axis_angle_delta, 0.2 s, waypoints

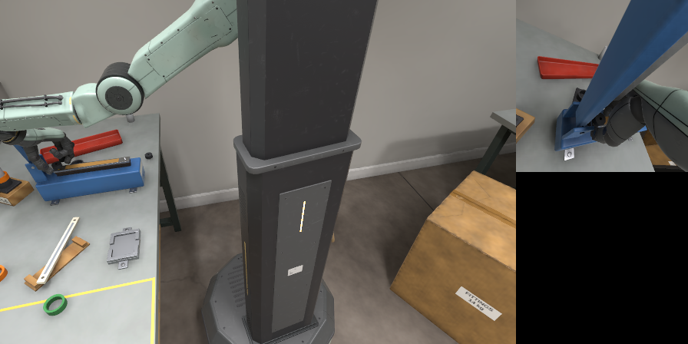R 313 600 916, 0 0 -100, 76 -65 0, 38, tips 20 28 149, 31 85 150, 8 85 150, -13 48 80. Base. Camera -605 271 1508, 72 -27 -65, -35 -94 0

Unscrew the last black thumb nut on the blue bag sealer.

position: 0.0 0.0 0.0; rotation: -0.03 0.00 1.00 0.5; gripper: 3.8; thumb: 0.0 0.0 0.0; index: 0.0 0.0 0.0; middle: 0.0 0.0 0.0; ring: 0.0 0.0 -0.1
base: 0.0 0.0 0.0
